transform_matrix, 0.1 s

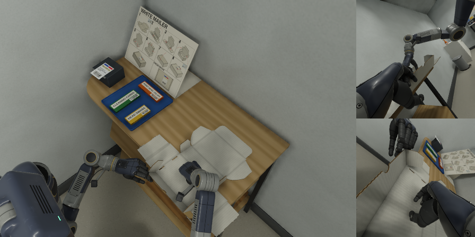R 539 -32 866, 16 -2 -99, 13 99 0, 15, tips 13 25 123, 15 66 124, 7 43 73, -10 40 65, -21 39 58. L 408 86 869, 39 -60 -70, -37 59 -72, 23, tips 15 -19 124, 15 -71 125, 6 -44 74, -10 -40 66, -21 -39 59. Base. Camera 138 -393 2019, 41 43 -80, 73 -68 0
right matrix: -0.979 0.131 0.156 0.539 0.129 0.991 -0.017 -0.032 -0.157 0.003 -0.988 0.866; gripper: 0.015; thumb: 0.013 0.025 0.123; index: 0.015 0.066 0.124; middle: 0.007 0.043 0.073; ring: -0.010 0.040 0.065; little: -0.021 0.039 0.058
left matrix: -0.844 -0.371 0.387 0.408 -0.536 0.590 -0.604 0.086 -0.004 -0.717 -0.697 0.869; gripper: 0.023; thumb: 0.015 -0.019 0.124; index: 0.015 -0.071 0.125; middle: 0.006 -0.044 0.074; ring: -0.010 -0.040 0.066; little: -0.021 -0.039 0.059
base: 0.000 0.000 0.000

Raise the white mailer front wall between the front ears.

right matrix: -0.983 0.125 0.133 0.537 0.122 0.992 -0.026 -0.033 -0.135 -0.009 -0.991 0.846; gripper: 0.023; thumb: 0.015 0.020 0.125; index: 0.015 0.073 0.125; middle: 0.006 0.043 0.072
left matrix: -0.845 -0.423 0.328 0.425 -0.535 0.670 -0.514 0.087 -0.003 -0.610 -0.792 0.885; gripper: 0.029; thumb: 0.015 -0.019 0.125; index: 0.013 -0.082 0.125
